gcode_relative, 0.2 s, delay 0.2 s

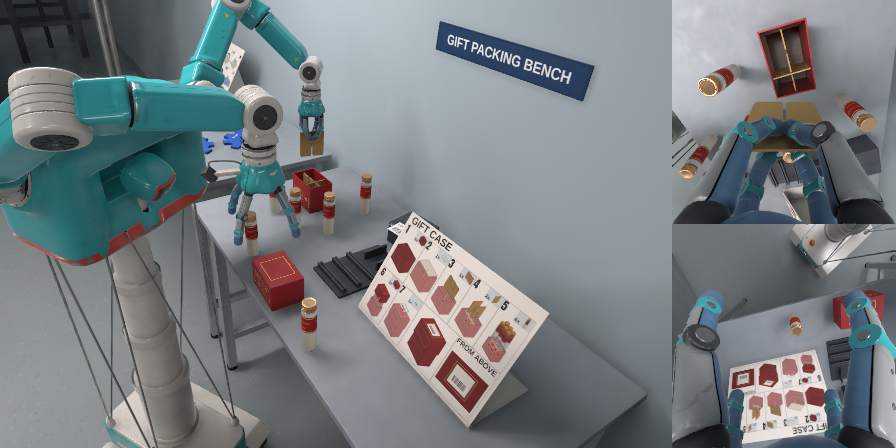R 468 -37 416, 0 0 -100, 0 100 0, 126, tips 0 -73 123, 72 0 123, 0 72 123, -72 0 123. L 180 618 279, 1 1 -100, -2 100 1, 3, tips 0 8 123, 8 0 123, 0 -8 123, -8 0 124. Base. Camera 934 -639 916, -38 74 -56, 88 48 4

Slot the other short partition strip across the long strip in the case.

T2 G91 G1 X-10.2 Y13.7 Z-27.9 A0.1 B0.1 C4.3 S0.0
